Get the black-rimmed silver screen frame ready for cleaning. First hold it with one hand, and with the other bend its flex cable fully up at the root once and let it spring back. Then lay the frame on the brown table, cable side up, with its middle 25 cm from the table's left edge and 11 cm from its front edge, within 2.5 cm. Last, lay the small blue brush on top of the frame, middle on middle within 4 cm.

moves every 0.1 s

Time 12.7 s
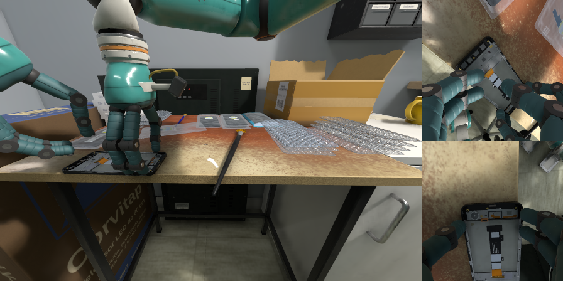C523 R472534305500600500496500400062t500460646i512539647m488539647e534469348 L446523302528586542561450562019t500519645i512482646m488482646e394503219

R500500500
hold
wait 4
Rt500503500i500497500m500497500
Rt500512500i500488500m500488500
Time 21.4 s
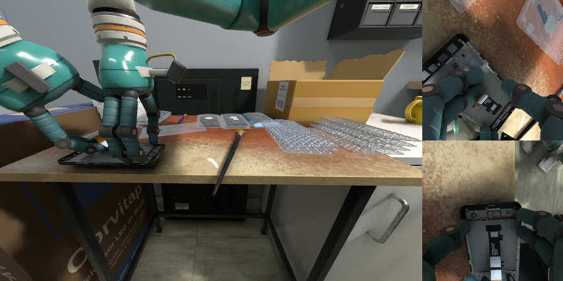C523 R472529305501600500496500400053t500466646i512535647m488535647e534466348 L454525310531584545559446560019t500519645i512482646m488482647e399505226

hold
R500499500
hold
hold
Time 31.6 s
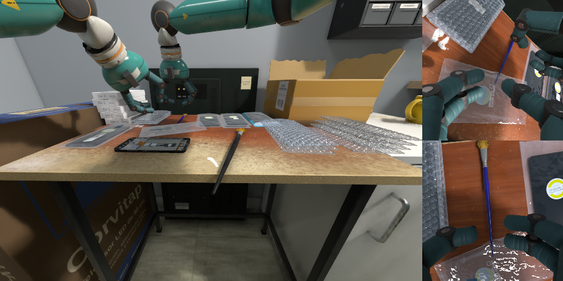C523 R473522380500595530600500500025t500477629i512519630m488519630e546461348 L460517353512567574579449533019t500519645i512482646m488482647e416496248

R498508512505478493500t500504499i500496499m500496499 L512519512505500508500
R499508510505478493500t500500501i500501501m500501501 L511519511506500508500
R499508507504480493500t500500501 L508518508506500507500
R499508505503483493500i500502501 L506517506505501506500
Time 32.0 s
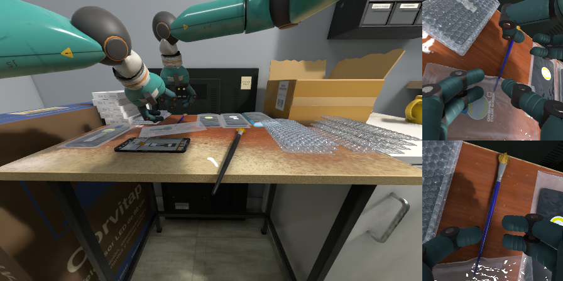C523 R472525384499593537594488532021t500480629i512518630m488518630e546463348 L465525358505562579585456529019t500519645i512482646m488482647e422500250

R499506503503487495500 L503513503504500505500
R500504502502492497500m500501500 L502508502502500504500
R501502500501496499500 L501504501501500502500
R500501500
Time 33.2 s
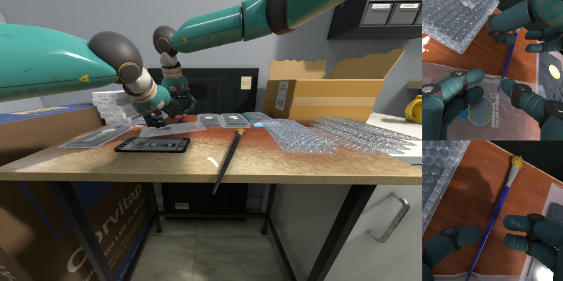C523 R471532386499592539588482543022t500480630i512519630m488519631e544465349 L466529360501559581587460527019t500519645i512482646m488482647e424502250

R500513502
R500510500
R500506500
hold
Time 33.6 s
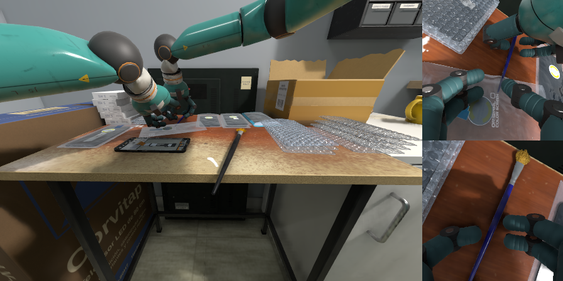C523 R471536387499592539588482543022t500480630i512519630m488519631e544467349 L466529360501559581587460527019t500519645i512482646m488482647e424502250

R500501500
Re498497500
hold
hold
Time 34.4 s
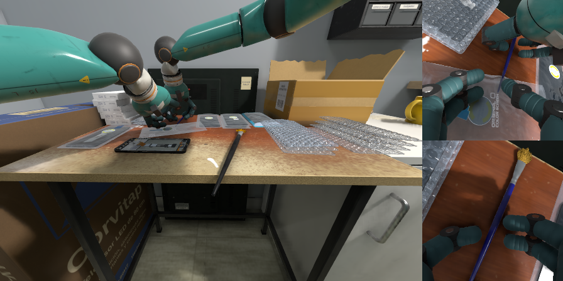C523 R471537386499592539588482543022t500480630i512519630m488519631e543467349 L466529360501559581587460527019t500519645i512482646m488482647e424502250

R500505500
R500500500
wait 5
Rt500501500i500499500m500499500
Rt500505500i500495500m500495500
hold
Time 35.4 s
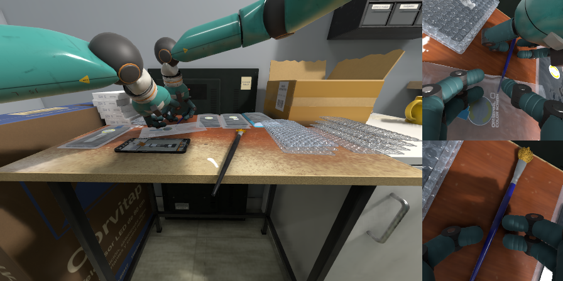C523 R471538386499592539588482543019t500481629i512518630m488518631e543468349 L466529360501559581587460527019t500519645i512482646m488482647e424502250

Rt500504500i500495500m500495500
Rt500503500i500495500m500495500
Rt500503500i500495500m500495500
Rt500503500i500495500m500495500
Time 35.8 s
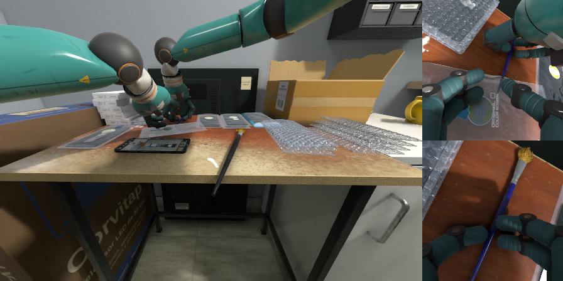C523 R471538386499592539588482543007t500487630i512511630m488511631e543468349 L466529360501559581587460527019t500519645i512482646m488482647e424502250

Rt500503500i500495500m500495500
Rt500504500i500495500m500495500
Rt500504500i500495500m500495500
R500501500t500502500m500499500
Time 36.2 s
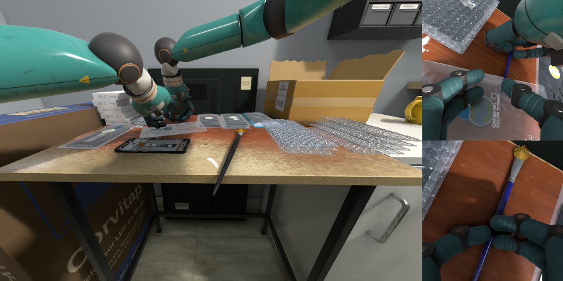C523 R471537386499592539588482543000t500490630i512505631m488507631e543468349 L466529360501559581587460527019t500519645i512482646m488482647e424502250

R500502500t500502498i500499499m500498498
Rt500504496i500498498m500495497
R500502500t500506495i500497497m500493496
R500502500
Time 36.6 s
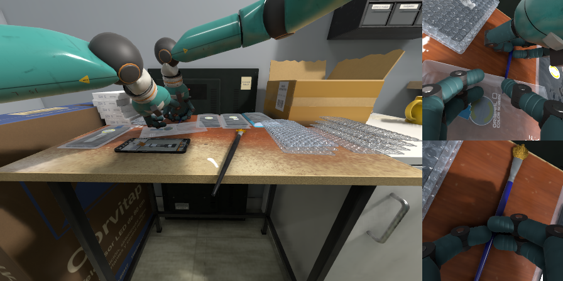C523 R471538387499592539588482543000t500490629i512503628m488508630e543468349 L466529360501559581587460527019t500519645i512482646m488482647e424502250

Rt500507496i500497499m500492497
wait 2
Ri500498499
hold
L500501500
L500503500
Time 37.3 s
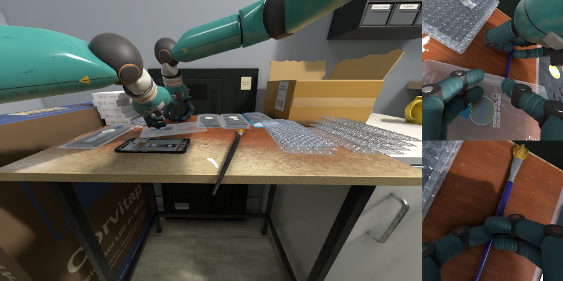C523 R471538387499592539588482543000t500490629i512501628m488508631e543468349 L466529360501559581587460527019t500519645i512482646m488482647e424502250

L500504500
L500504500
L500503500
L500503501
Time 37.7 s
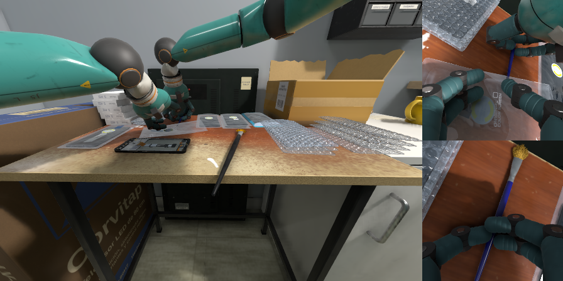C523 R471538387499592539588482543000t500490629i512501628m488508631e543468349 L466531360501559581587460527019t500519645i512482646m488482647e424503250

L500503501
Rt500507496m500491496 L500504500
L500504500
L500504500
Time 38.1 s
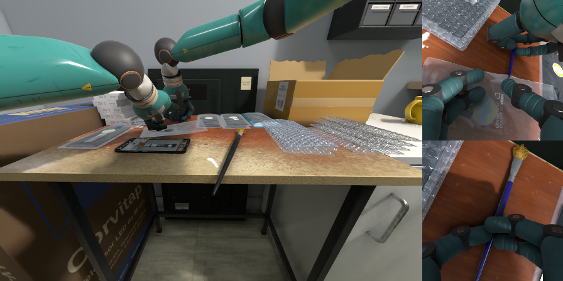C523 R471538387499592539588482543000t500491630i512501628m488508631e543468349 L465531360501558581588460527018t500519645i512482646m488485646e424503250

Lm500497501
Lm500496501
hold
Lm500495502
Lm500494502
hold
R500501500 Lm500493502
R500500500501500500500
R500501501502500500500 L500504500m500492503
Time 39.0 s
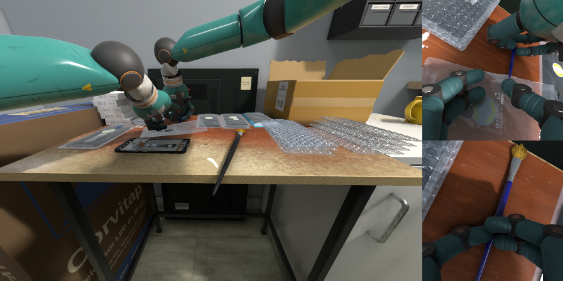C523 R471538386499592540588482543000t500491630i512501628m488508631e543468349 L466531360501558581588460527018t500519645i512482646m488484646e424503250

R501499502505500500500 Lm500492503
R501497504507500500500t500505497i500500501m500492496 L500504500m500491503
R500494508508500500500i500501501
R499493511509500500500t500503498m500494497
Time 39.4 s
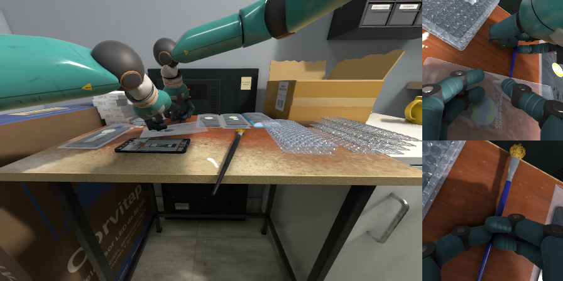C523 R471536388499588548588478541000t500491630i512501629m488508631e543467349 L466531360501558581588460527018t500519645i512482646m488484646e424503250

R499493513509500500500 L499504500m500491503
R500493515509500500500i500501500
R500492517509500500500 Lm500490503
R500490516508500500500 L499504500
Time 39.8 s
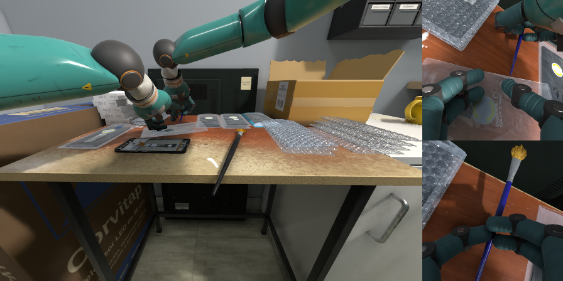C523 R471533395499581559589473538000t500490630i512502629m488507631e543467349 L466531360502558581588460527019t500519645i512482646m488483647e424503250

R500486512505500500500
R500481508503500499500
R500482503 L499504500m500490502
R500486500500500500500
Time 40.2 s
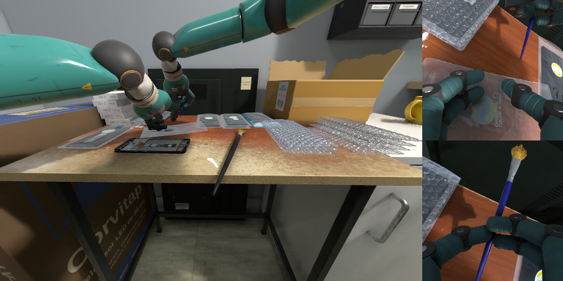C523 R471525398500577563588470536000t500490630i512502629m488507631e543465349 L466531360502558581588460527019t500519645i512482646m488483647e424503250

R500492500 Lm500490502
R500497500 Lm500490502
hold
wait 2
L499502500m500490502
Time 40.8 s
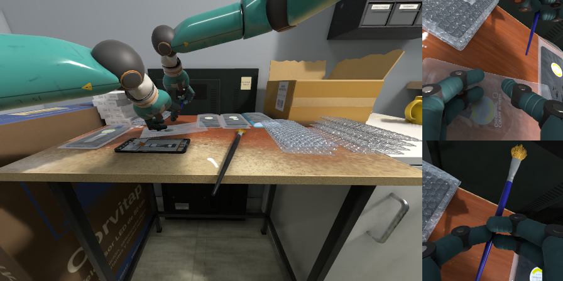C523 R471523398500577563588471536000t500490630i512502629m488507631e544464349 L466531360502558581588460527019t500519645i512482646m488482646e424503250

L498499499
L496494495
R500500499 L493488491m500493502
R499499495 L488481486m500501500
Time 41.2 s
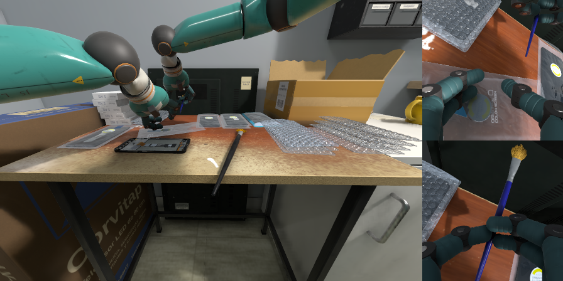C523 R471523398500578563588471536000t500490630i512502629m488507631e544464348 L464528357501559581587460527023t500519645i512482646m488474648e422503249

R499498490499500500500 L483477480m500507499
R499496482498500500500 L479475475m500508498
R499495474498500500500 L477476472
R498494468498500500500 L476477470m500504499
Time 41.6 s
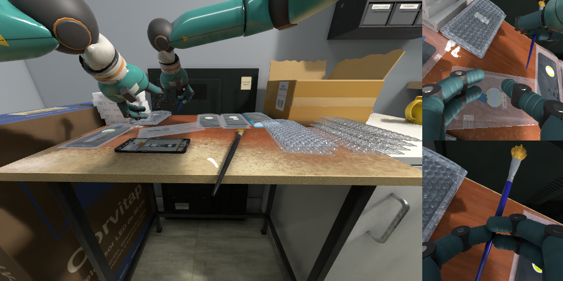C523 R471522391500579562588472537000t500490630i512502629m488507631e545463348 L456518347501559581587460527020t500519645i512482646m488480647e410500242

R497495463498500500500 L475478468
R497498458497500500500 L474479467m500501500
R498501453496500500500e495497500 L474480467
R498502450496500500500e492498500 L476480469
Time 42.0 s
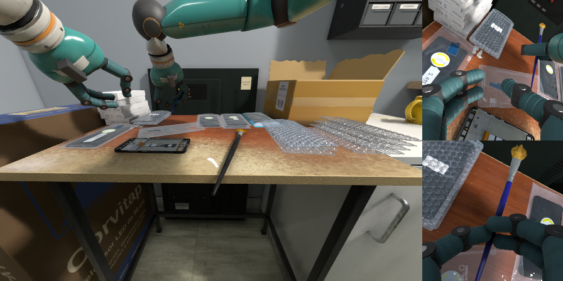C523 R470521375499581559588473538000t500490630i512502629m488507631e544462348 L447510335501558581588460527019t500519645i512482646m488482647e398497231

R497503448496500500500m500493496e488500500 L478481471
R497503448496500500500t500504498i500499500e482501499 L483485478
R497503448496500499500 L488491486
R498504451496501499500t500503498 L494496494
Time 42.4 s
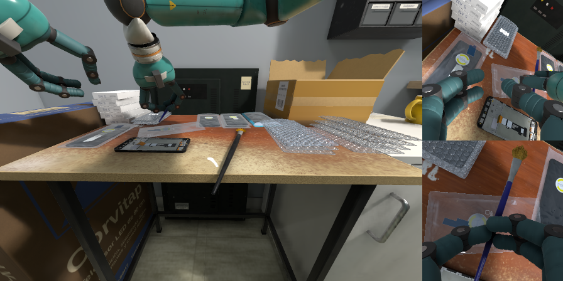C523 R469522353499584555588475540000t500490630i512502629m488507631e537462348 L438502323501558581588460527019t500519645i512482646m488482647e391493222

R497505453495501500500t500504497
R498509458494500500500t500504498
R498512463493500500500i500501500m500494497
R498514468493500500500
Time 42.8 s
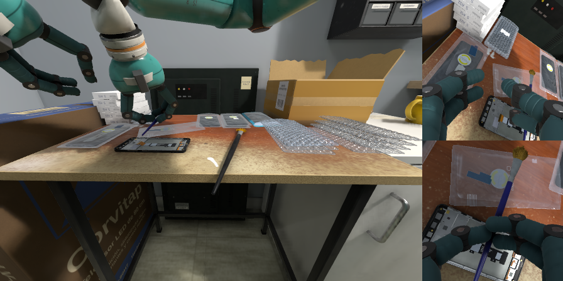C523 R468524333499588548588478541000t500490630i512502629m488507631e529465347 L437502322501559581588460527019t500519645i512482646m488482647e391492222

R498515471493500500500
R499515478494500500500
R500514485496500500500
R500512492497500500500
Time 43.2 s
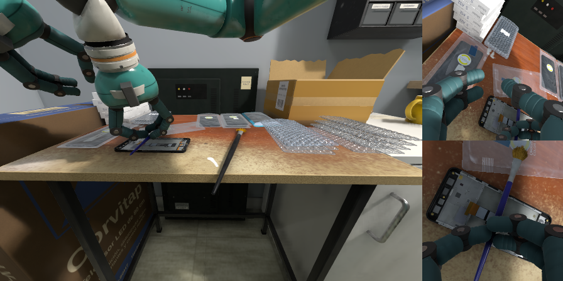C523 R468532321499592540588482543000t500490630i512503629m488507632e525470346 L437502323501559581588460527019t500519645i512482646m488482647e391492222

R499508498
hold
R500501500
hold
hold
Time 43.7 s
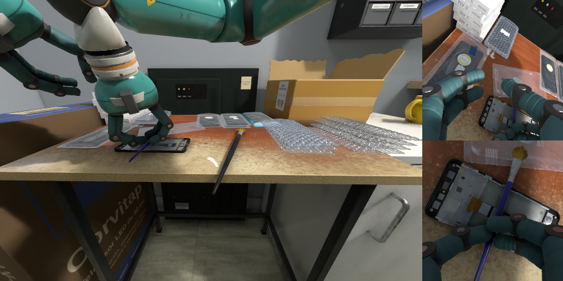C523 R468534320499592539588483543000t500490630i512503629m488507632e524471346 L437502323501559581588460527019t500519645i512482646m488482647e391492222

hold
R500502500
R500504500
R500505500
R500505500
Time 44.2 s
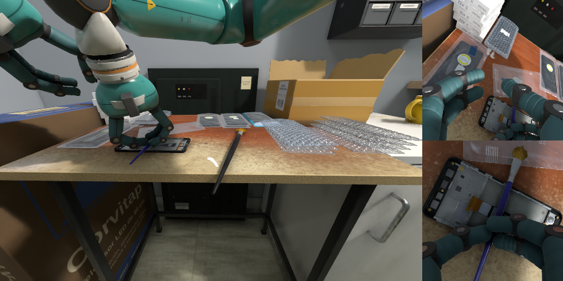C523 R468535320499592539588482543000t500490630i512503629m488507632e524472346 L437502323502559581588460527019t500519645i512482646m488482647e391492222

R500504500
R500504500
R500505500
R500505500
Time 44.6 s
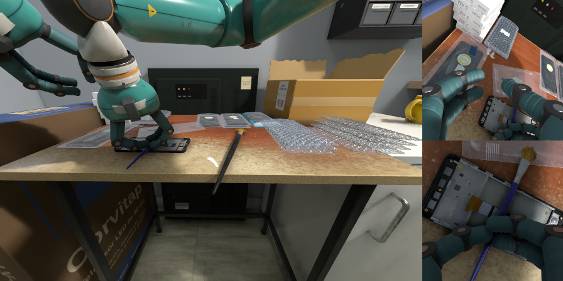C523 R468537321499592539588482543000t500491629i512503629m488506631e524473346 L437502323501559581588460527019t500519645i512482646m488482647e391492222

R500500500i500499500m500494496
R500499500m500494497
hold
hold
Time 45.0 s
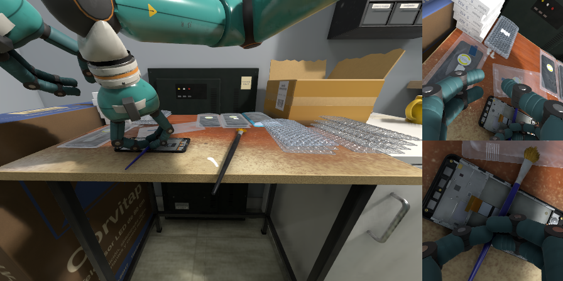C523 R468536320499592538588482543000t500491629i512502629m488506631e525473346 L437502323502559581588460527019t500519645i512482646m488482647e391492222

hold
hold
Rt500502499m500497498
Rt500500499m500499500
Rt500498500i500502500m500502500
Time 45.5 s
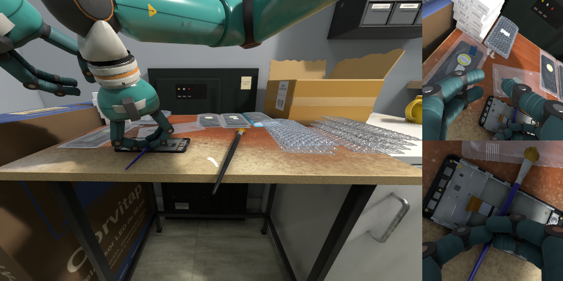C523 R468536321499592539588483543000t500491630i512502629m488506631e524473346 L437502323501559581588460527019t500519645i512482646m488482647e391492222

Rt500497500i500503500m500503500
Rt500496500i500505500m500504500
Rt500492500i500511501m500509500
Rt500486501i500518501m500514499
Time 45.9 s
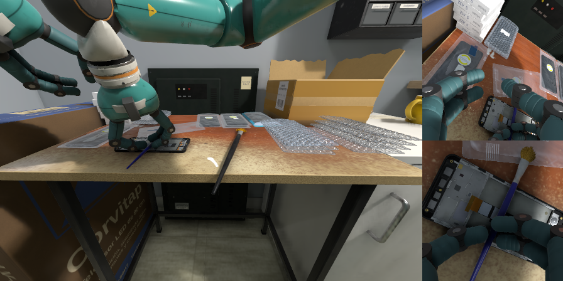C523 R468536321499592539588483543009t500485629i512509629m488512631e524473346 L437502323501559581588460527019t500519645i512482646m488482647e391492222

Rt500489501m500512500
Rt500491501i500511501
Rt500493501m500504500
Rt500494502
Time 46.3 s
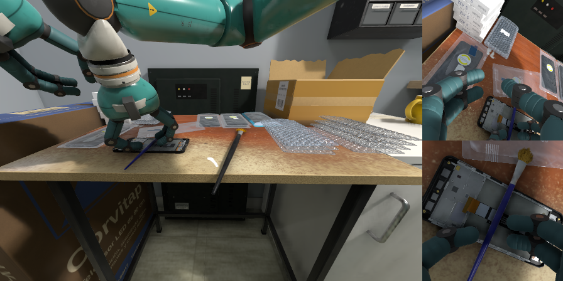C523 R468536321499592539589483543029t500477629i512522630m488522631e525473346 L437502323501559581588460527019t500519645i512482646m488482647e391492222

Rt500495502
Rt500495501
Rt500496501
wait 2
R500499500t500498502
R500496499
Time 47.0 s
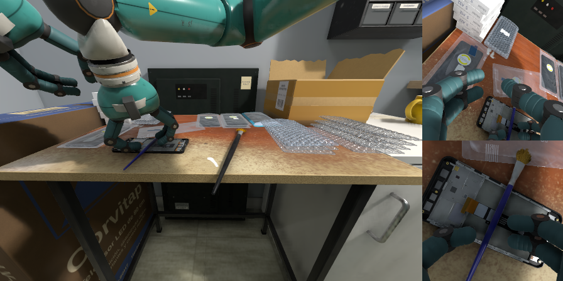C523 R468536321499592538589483543032t500474629i512523630m488523631e525473346 L437502323501559581588460527019t500519645i512482646m488482647e391493222

R501489500501500500500
R503481501t500502500
R509475503t500503499
R518473505
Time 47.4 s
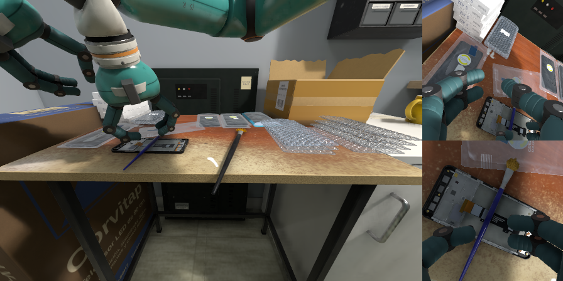C523 R469529321499592539588483543032t500474630i512523630m488523631e527469347 L437502323502559581588460527019t500519645i512482646m488482647e391492222

R525472507
R530471509
R532472509
R531473509
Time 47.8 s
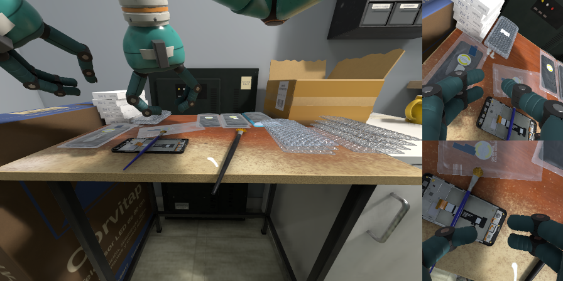C523 R482516325499592539589483543031t500475630i512523630m488523631e541460348 L437502323502559581588460527019t500519645i512482646m488482647e391492222

R526478507
R518484505
R510491503
R504496502
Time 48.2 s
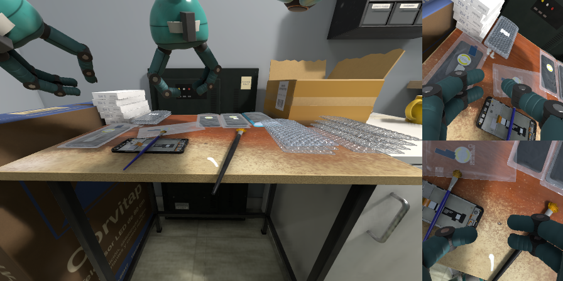C523 R490509327499592539588483543031t500475629i512523630m488523631e552455347 L437502323502559581588460527019t500519645i512482646m488482647e391493222

hold
hold
hold
hold
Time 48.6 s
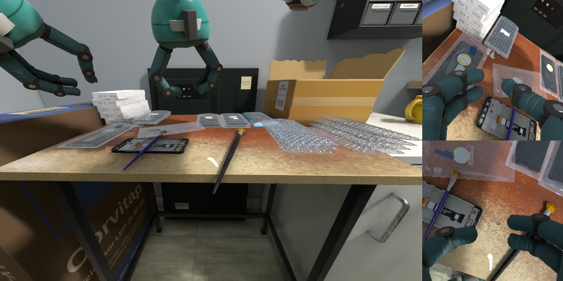C523 R490509327499592539588482543031t500475629i512523630m488523631e552455347 L437502323501559581588460527019t500519645i512482646m488482647e391492222

hold
hold
hold
hold
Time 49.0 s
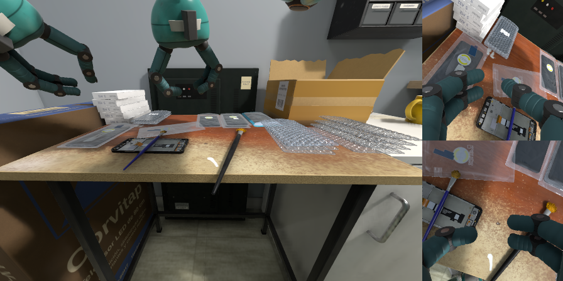C523 R490509327499592539588482543031t500475629i512523630m488523631e552455347 L437502323501559581588460527019t500519645i512482646m488482647e391492222

done
